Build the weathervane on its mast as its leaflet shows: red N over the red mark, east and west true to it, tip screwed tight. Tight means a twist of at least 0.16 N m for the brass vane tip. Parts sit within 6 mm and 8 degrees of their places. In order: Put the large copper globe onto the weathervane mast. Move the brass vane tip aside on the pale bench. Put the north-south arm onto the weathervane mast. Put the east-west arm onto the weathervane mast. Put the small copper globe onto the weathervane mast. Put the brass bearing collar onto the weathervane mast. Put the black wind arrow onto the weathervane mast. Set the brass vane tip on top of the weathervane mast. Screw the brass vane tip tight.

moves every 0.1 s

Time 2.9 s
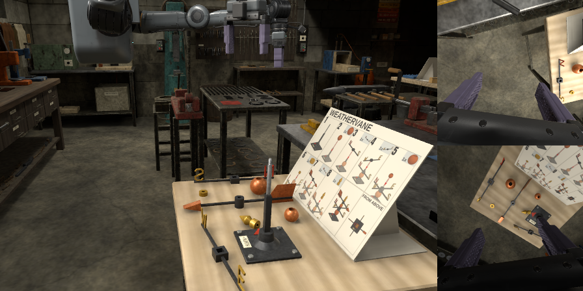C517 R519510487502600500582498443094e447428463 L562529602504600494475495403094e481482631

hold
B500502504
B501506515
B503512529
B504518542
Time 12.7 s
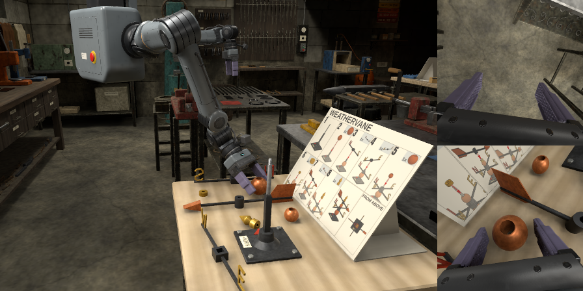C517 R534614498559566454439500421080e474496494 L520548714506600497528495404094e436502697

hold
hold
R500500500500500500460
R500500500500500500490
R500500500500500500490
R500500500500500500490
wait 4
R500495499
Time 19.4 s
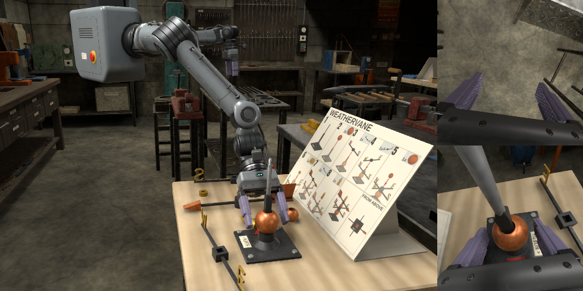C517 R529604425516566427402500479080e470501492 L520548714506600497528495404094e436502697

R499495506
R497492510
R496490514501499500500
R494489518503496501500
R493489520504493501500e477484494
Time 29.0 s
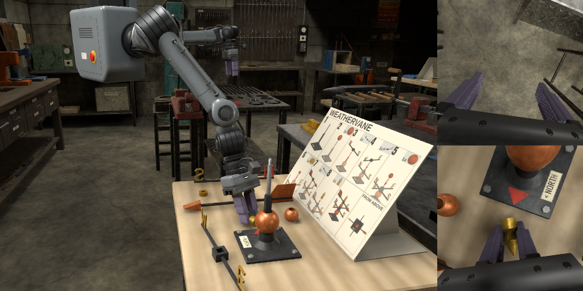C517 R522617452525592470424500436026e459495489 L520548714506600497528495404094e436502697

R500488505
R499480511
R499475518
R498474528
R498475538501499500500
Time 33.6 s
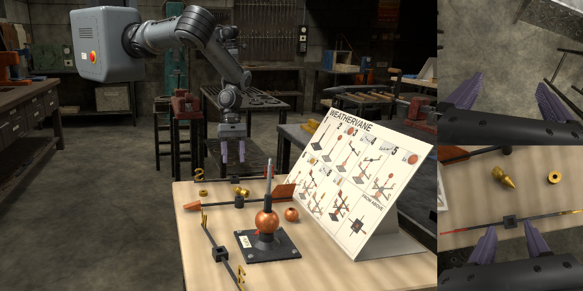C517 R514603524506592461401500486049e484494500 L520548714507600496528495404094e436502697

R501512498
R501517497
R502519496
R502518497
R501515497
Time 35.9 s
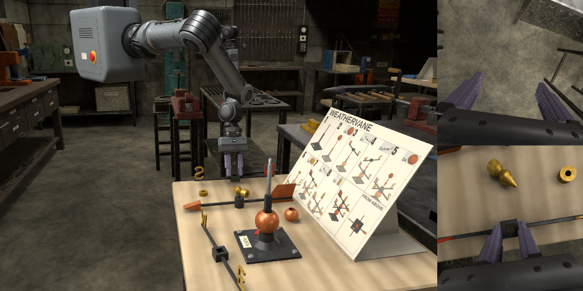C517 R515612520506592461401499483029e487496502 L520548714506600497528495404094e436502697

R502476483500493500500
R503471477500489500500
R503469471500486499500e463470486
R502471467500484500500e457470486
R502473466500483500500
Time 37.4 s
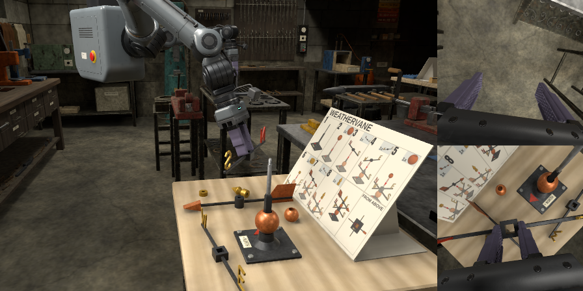C517 R519573463535592484458500409029e437463496 L520548714507600496528495404094e436502697

R502480460500482500500
R503480460500482500500
R504480461499482500500
R503481461499482500500
R503482460499482500500
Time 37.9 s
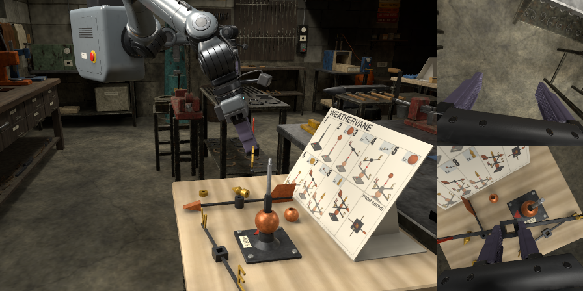C517 R520562441539592497492500400029e442464496 L520548714507600497528495404094e436502697

R503482461499483499500
R502484467500485499500
R502488473500488500500
R502492481499492500500
R501494488499495500500
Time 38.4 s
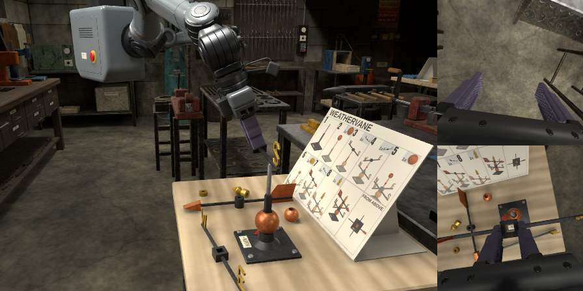C517 R521555426538592506516499401029e453471493 L520548714507600496528495404094e436502697

R500497494
R500499498
hold
hold
R500499500501500500500
hold
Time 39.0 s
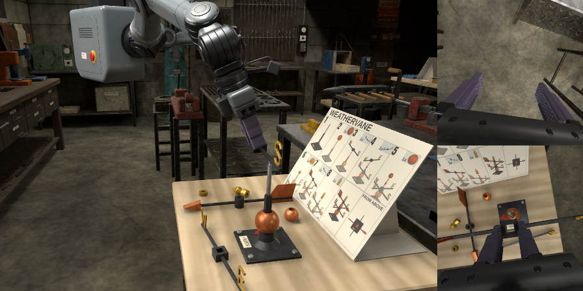C517 R521555426538592507517500402029e454473493 L520548714506600497528495404094e436502697

R503500500
R507500501500500499500
R511502502
R514504502500500499500
R513507501
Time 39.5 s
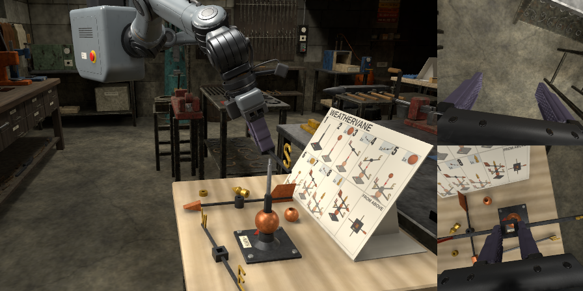C517 R526557426539592507517500402029e457475493 L520548714506600497528495404094e436502697

R509509500500500499500
R505514501
R502517500
R500522500
R500526500
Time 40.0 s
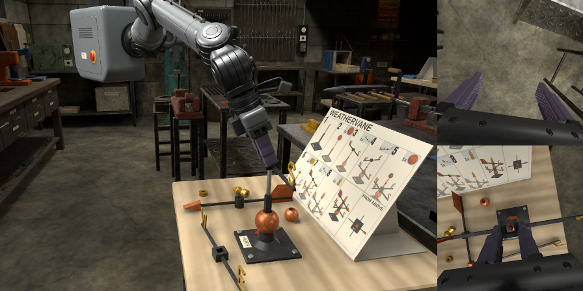C517 R528567426540591507518500402029e459481491 L520548714507600496528495404094e436502697

R500529500
R500530500
R500528499
R500526500
R500524500
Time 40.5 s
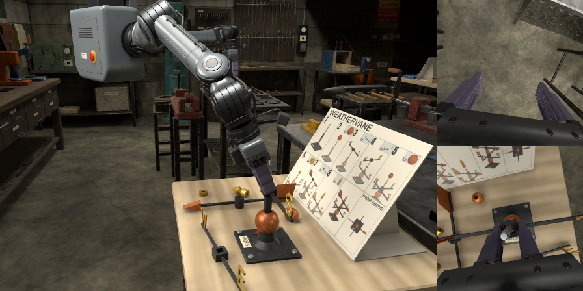C517 R528583427540591507517500402029e461491490 L520548714507600496528495404094e436502697

R500523500
R500520499
R500517500
R500511500
R500506499500500500520
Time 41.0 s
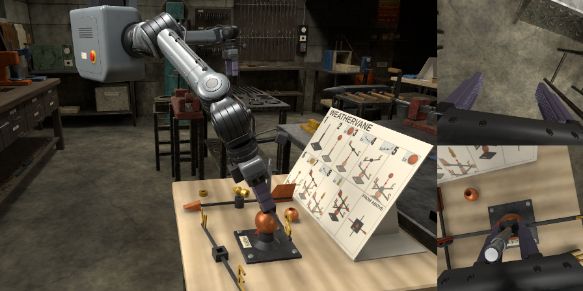C517 R528592427540591507518500402029e462499489 L520548714506600497528495404094e436502697

R500502499
hold
hold
hold
hold
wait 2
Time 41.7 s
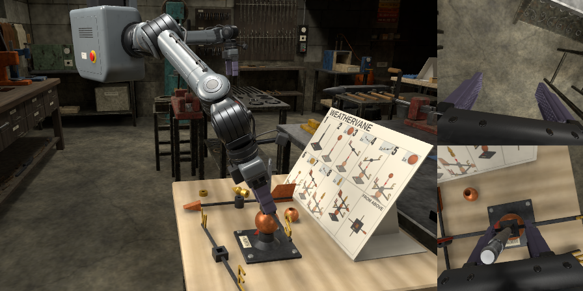C517 R528592426540591507518500402049e463500489 L520549714506600497528495404094e436502697

R498497500
R496493499
R492489498500501500500
R489487498500503500500
R488487497500507500500
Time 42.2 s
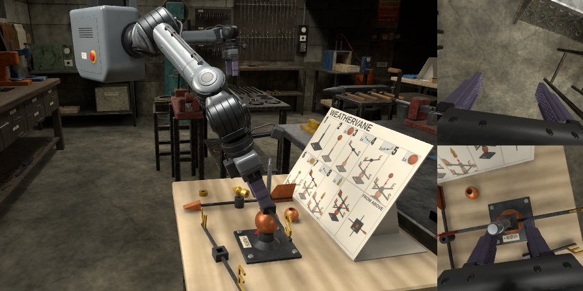C517 R525588426540591506515500401049e459494489 L520548714507600496528495404094e436502697

R487491496500510500500
R486496496500514500500
R486501496500517500500
R487504495500518500500e482496498
R487505495501519500500e483499498
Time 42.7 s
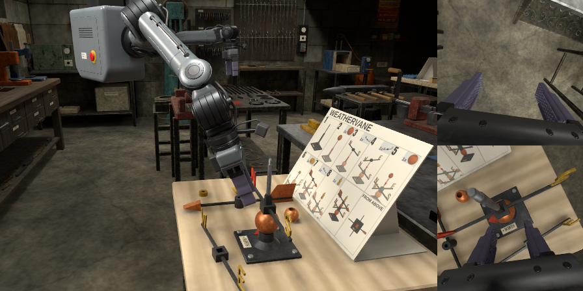C517 R517587423540591494488499401049e450488488 L520549714507600496528495404094e436502697

R487505496501519500500e485500498
R487505495500518501500
R487506496500518501500
R487506496500519500500
R487507496500519500500
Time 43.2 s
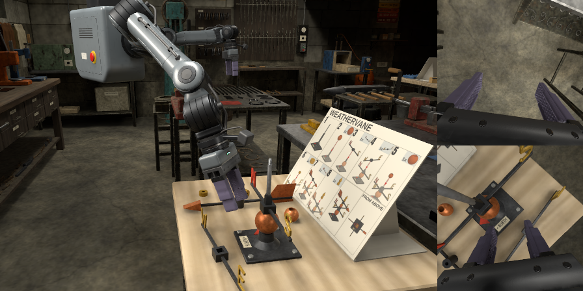C517 R510590421535592481453500412049e443488487 L520548714507600496528495404094e436502697

R488508495500519501500
R489508496500518501500
R489508496500518500500
R489510496500519500500
R490511497500519501500
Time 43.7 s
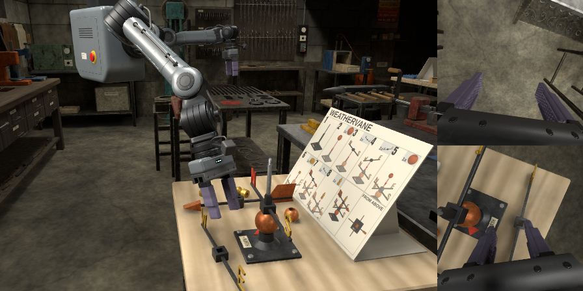C517 R503595419526592470425500434049e440491487 L520549714506600496528495404094e436502697

R492511498500518501500
R494512498500518500500
R495511498500517500500
R496510499500514500500
R498507499500510500500
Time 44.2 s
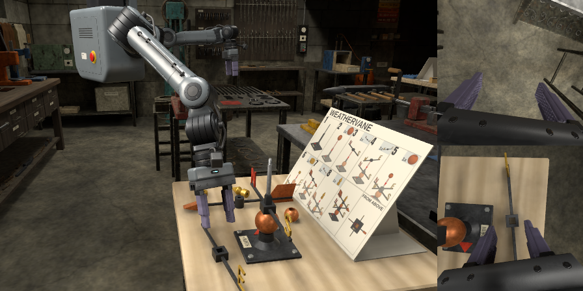C517 R500601418515592464408500462049e443496486 L520548714507600497528495404094e436502697

R499505499500506500500
R499502500500503501500
hold
R501500500
hold
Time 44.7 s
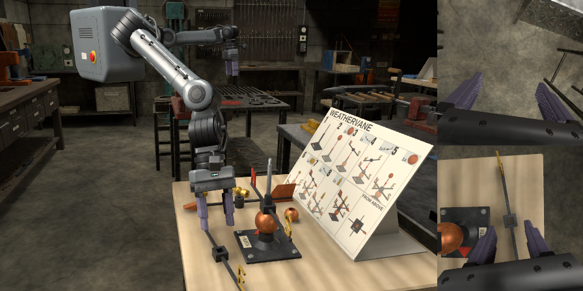C517 R499602418512592463405500467049e444497486 L520548714507600497528495404094e436502697

hold
R501504500
R501508499
R501514497
R501519496
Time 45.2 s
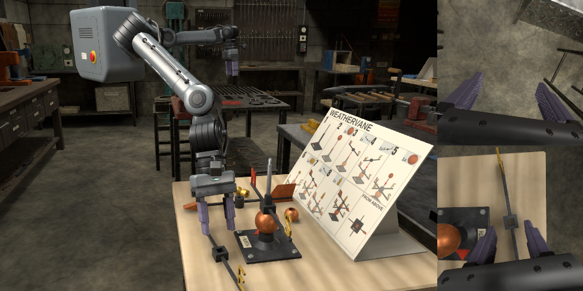C517 R500606417512592463406500467049e446500486 L520548714507600497528495404094e436502697

R502522496500500499500e506520501
R502521496e504520502
R500518497
R501514498
R501509499
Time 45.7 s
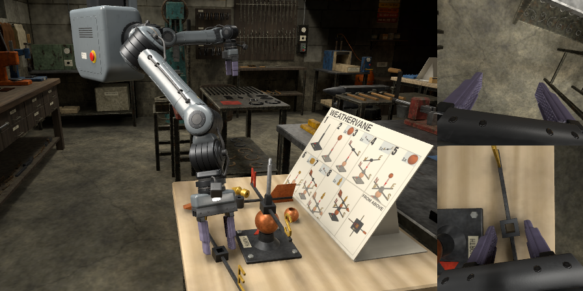C517 R501616415513592463406500467049e450510487 L520549714506600497528495404094e436502697

R500505499
R499502499
hold
R500500500500500500460
R500500500500500500460
R500500500500500500460
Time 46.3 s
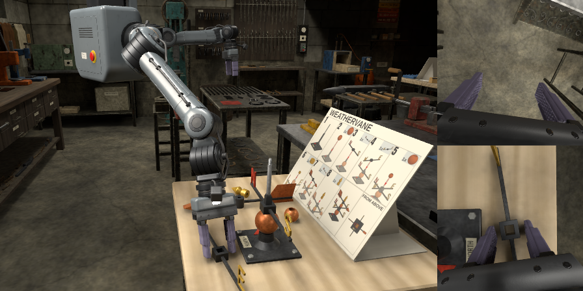C517 R501617415513592463406500467049e450511487 L520548714507600497528495404094e436502697

hold
R500500500500500500464
hold
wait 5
R497497499500499500500
R494492498500498500500
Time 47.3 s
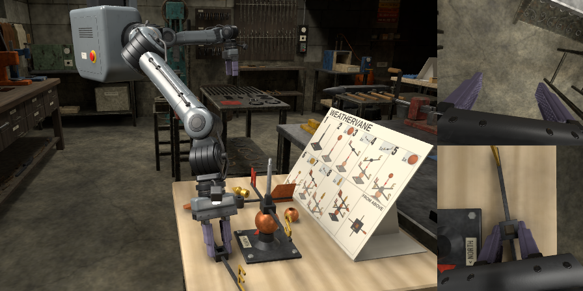C517 R500617415513592463406500467030e450510487 L520548714507600497528495404094e436502697

R491485496500495500500
R489479495500492500500
R487473494500489500500
R487470495500486500500
R490469497500484500500
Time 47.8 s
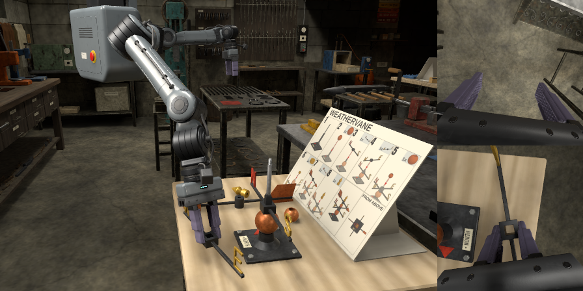C517 R494605413519592466413500451030e441499486 L520548714506600496528495404094e436502697

R494468499500483500500
R498467500500482500500
R500467502500482499500
R502468503500483499500
R505468505500483500500
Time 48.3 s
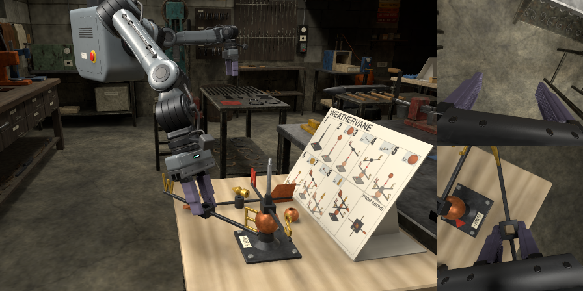C517 R493587413530592474435500424030e436485488 L520549714506600497528495404094e436502697

R509469506500482500500
R512469507500482500500
R513471508500483500500
R515472509500483500500
R518474510500483500500
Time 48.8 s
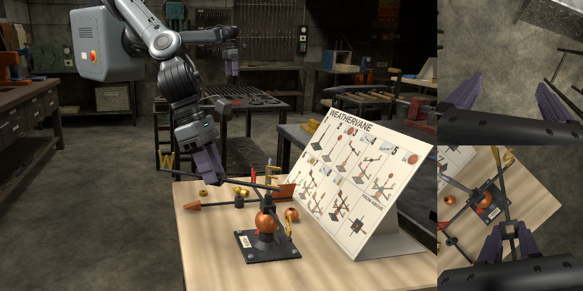C517 R499571418536592486464500407030e438474491 L520549714506600497528495404094e436502697

R520476510500482500500
R522478511500482499500
R523480512501483500500
R524484512500483500500
R525487512500483500500
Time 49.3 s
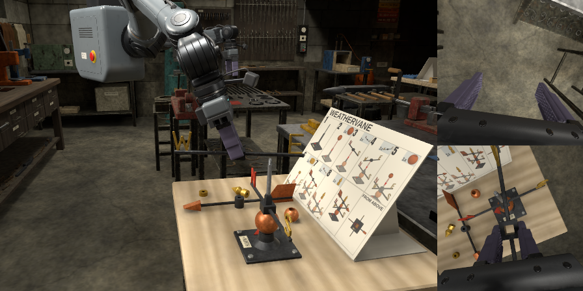C517 R511560424538592499497500400030e446470493 L520548714506600497528495404094e436502697

R523490511500486499500
R519494509500489499500
R513496506500492500500
R509498504500495500500
R504498501500497500500
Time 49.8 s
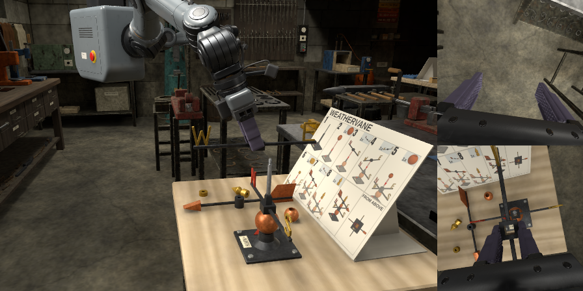C517 R521557428538592506517500401030e453470494 L520548714506600497528495404094e436502697

R501499500
hold
hold
R503500499
R506500498
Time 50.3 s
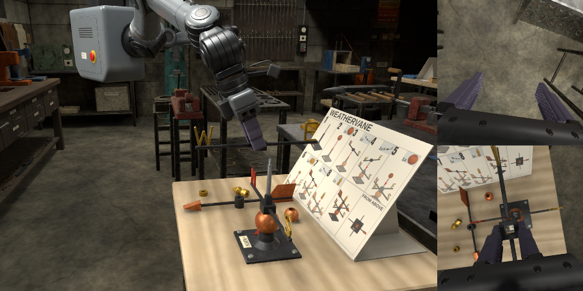C517 R522557428538592507518500402030e454471494 L520549714506600497528495404094e436502697

R511501497500500499500
R514503496
R513506496500501499500
R510509497
R505513498
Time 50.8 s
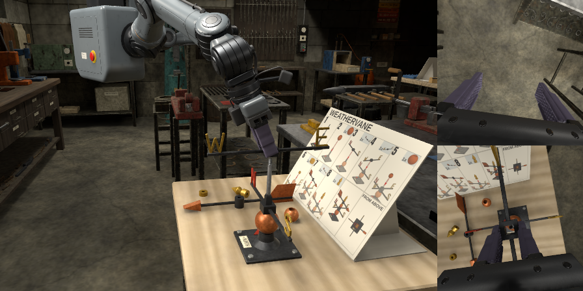C517 R528561427539592507517500401030e459477493 L520548714507600497528495404094e436502697

R502516499
R501520500
R500524500
R500527500
R500529500
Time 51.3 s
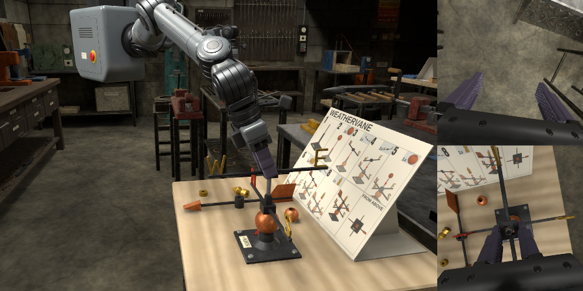C517 R528574427539592507517500401030e460484491 L520548714507600496528495404094e436502697

R500528499
R500525500
R500521499
R500517499
R500513500
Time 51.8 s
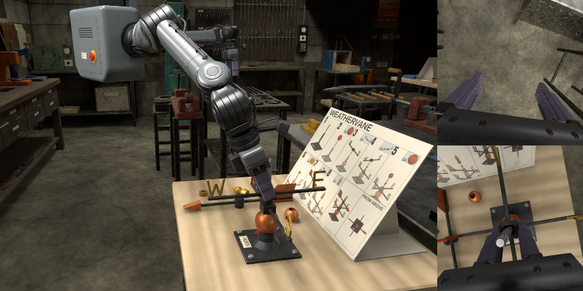C517 R528586426539592507517500401030e462494490 L520548714506600496528495404094e436502697

R500510500
R500507500
R500504500500500500520
hold
hold
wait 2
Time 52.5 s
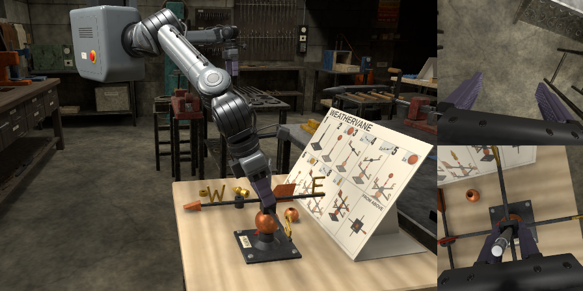C517 R528589427539592507517500401030e463496490 L520548714506600497528495404094e436502697

hold
hold
hold
hold
hold
R498497499
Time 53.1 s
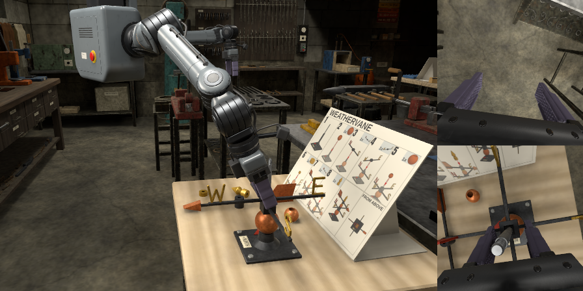C517 R528589427539592507517500401050e463496490 L520549714506600497528495404094e436502697

R496493499
R490487498500501500500
R485482499500503500500
R480477503500507500500e474470499
R479476510500511500500
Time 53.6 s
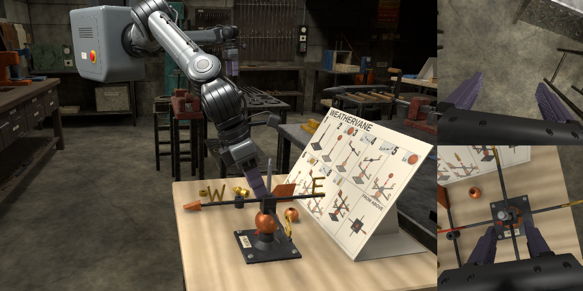C517 R522581427540592504511499401050e455486489 L520549714507600496528495404094e436502697

R487479520500514500500
R499485529501517500510
R514494536501518500500
R525502539500518500500
R532509539500518500500
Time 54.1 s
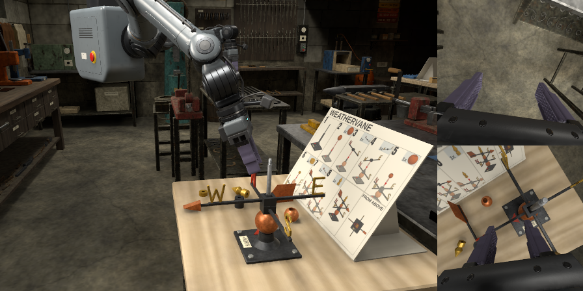C517 R524575443539592491480499402050e446472492 L520549714506600497528495404094e436502697

R536513536501518500500
R537518532501518500500
R536523528500518500500e529520499
R532529522499518500500
R527534514500518500500
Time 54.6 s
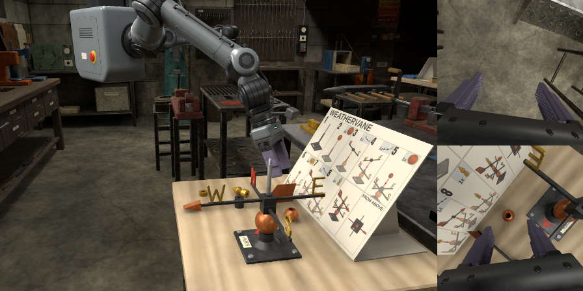C517 R544586459534592478447500415060e460480492 L520548714506600497528495404094e436502697

R518535504500516500500
R510532497499514499500
R502524494499510500500
R499515494500506500500
R499507496
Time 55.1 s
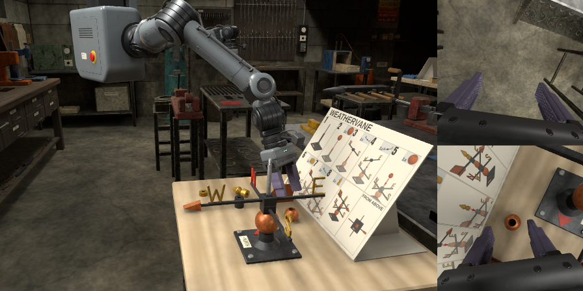C517 R549602458528591471429500430060e472490494 L520548714506600497528495404094e436502697

hold
R500500500500500500500
hold
R500500500
R500503499
R501508499
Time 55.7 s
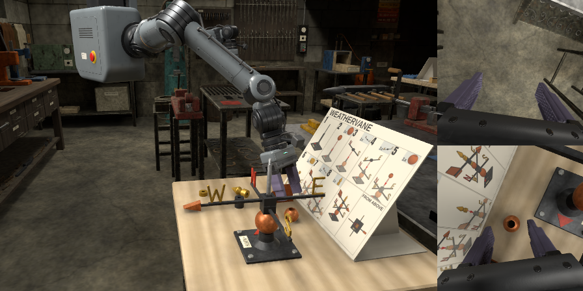C517 R549602458528591471429500430060e473491494 L520548714507600496528495404094e436502697

R502514498
R503518497
R503520497
R502520497
R502517498
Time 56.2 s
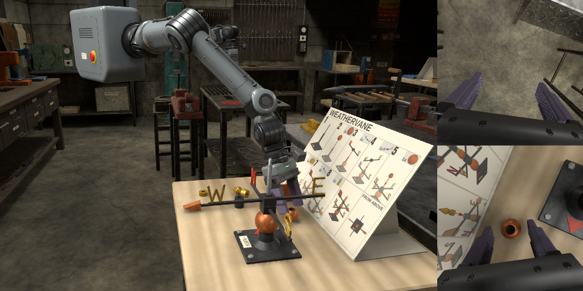C517 R550612456528591471429500430060e479497497 L520548714507600497528495404094e436502697

R502513498
R501509499
R500505499
hold
hold
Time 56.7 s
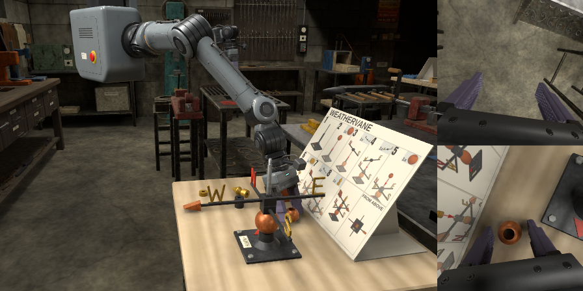C517 R550617456528591471429500430060e482499498 L520548714506600497528495404094e436502697

R500500500499500500460
R500500500500500500460
R500500501500500500460
R500500500
R500500500500500500460
